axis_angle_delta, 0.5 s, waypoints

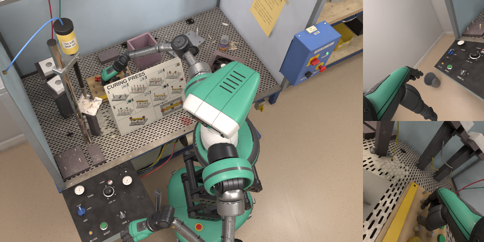R 489 -573 37, 5 1 -100, 99 15 5, 9, tips 15 30 124, 15 63 126, 6 43 74, -10 40 66, -22 39 60. L 410 314 254, 0 0 -100, -100 0 0, 96, tips 15 12 123, 21 -106 124, 4 -106 125, -13 -107 122, -28 -104 102. Base. Camera 366 724 1758, -12 -50 -86, -99 17 4

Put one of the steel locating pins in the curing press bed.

right position: 0.0 0.0 0.0; gripper: 0.0; thumb: 0.0 0.7 0.0; index: 0.1 -1.0 0.0; middle: 0.0 0.0 0.0; ring: 0.0 0.0 0.0; little: 0.0 0.0 0.0
left position: 0.0 0.0 0.0
base: 0.0 0.0 0.0
